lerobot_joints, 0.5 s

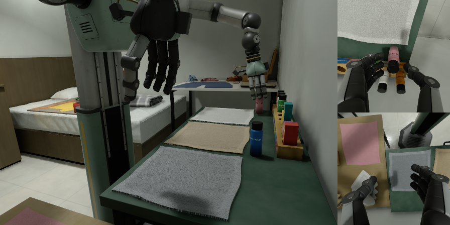R joints 122 42 -127 116 -77 27 51, 420 -264 1071, -25 -7 -97, -26 97 0, 78, tips 0 -49 145, 23 47 147, 0 47 147, -23 47 147. L joints 104 85 -123 119 -64 -17 46, 417 446 939, 19 5 -98, -26 97 -1, 44, tips 0 32 145, 23 -30 146, 0 -30 147, -23 -30 146. Torso joints 823. Base. Camera 695 -539 1121, -61 75 -25, 78 62 -5
{"right_j1.pos": 122.2, "right_j2.pos": 41.9, "right_j3.pos": -127.2, "right_j4.pos": 115.6, "right_j5.pos": -76.7, "right_j6.pos": 26.6, "right_j7.pos": 50.8, "right_grip.pos": 62, "right_thumb_x.pos": 0.0, "right_thumb_y.pos": -48.8, "right_thumb_z.pos": 145.1, "right_index_x.pos": 23.0, "right_index_y.pos": 47.2, "right_index_z.pos": 146.6, "right_middle_x.pos": 0.0, "right_middle_y.pos": 46.9, "right_middle_z.pos": 146.9, "right_ring_x.pos": -23.0, "right_ring_y.pos": 47.2, "right_ring_z.pos": 146.6, "left_j1.pos": 103.7, "left_j2.pos": 84.6, "left_j3.pos": -123.3, "left_j4.pos": 119.1, "left_j5.pos": -63.7, "left_j6.pos": -16.6, "left_j7.pos": 46.0, "left_grip.pos": 35, "left_thumb_x.pos": 0.0, "left_thumb_y.pos": 31.5, "left_thumb_z.pos": 144.7, "left_index_x.pos": 23.0, "left_index_y.pos": -29.8, "left_index_z.pos": 146.2, "left_middle_x.pos": 0.0, "left_middle_y.pos": -30.1, "left_middle_z.pos": 146.6, "left_ring_x.pos": -23.0, "left_ring_y.pos": -29.9, "left_ring_z.pos": 146.2, "t1.pos": 823.3, "forward.pos": 0.0, "left.pos": 0.0, "turn_left.pos": 0.0}

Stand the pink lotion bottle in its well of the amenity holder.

{"right_j1.pos": 122.2, "right_j2.pos": 41.9, "right_j3.pos": -127.2, "right_j4.pos": 115.6, "right_j5.pos": -76.7, "right_j6.pos": 26.6, "right_j7.pos": 50.7, "right_grip.pos": 63, "right_thumb_x.pos": 0.0, "right_thumb_y.pos": -49.7, "right_thumb_z.pos": 145.0, "right_index_x.pos": 23.0, "right_index_y.pos": 47.2, "right_index_z.pos": 146.5, "right_middle_x.pos": 0.0, "right_middle_y.pos": 47.3, "right_middle_z.pos": 146.9, "right_ring_x.pos": -23.0, "right_ring_y.pos": 47.2, "right_ring_z.pos": 146.5, "left_j1.pos": 103.7, "left_j2.pos": 84.6, "left_j3.pos": -123.3, "left_j4.pos": 118.9, "left_j5.pos": -63.6, "left_j6.pos": -16.5, "left_j7.pos": 45.8, "left_grip.pos": 19, "left_thumb_x.pos": 0.0, "left_thumb_y.pos": 19.9, "left_thumb_z.pos": 144.7, "left_index_x.pos": 23.0, "left_index_y.pos": -18.4, "left_index_z.pos": 146.1, "left_middle_x.pos": 0.0, "left_middle_y.pos": -18.5, "left_middle_z.pos": 146.6, "left_ring_x.pos": -23.0, "left_ring_y.pos": -18.5, "left_ring_z.pos": 146.1, "t1.pos": 823.3, "forward.pos": 0.0, "left.pos": 0.0, "turn_left.pos": 0.0}
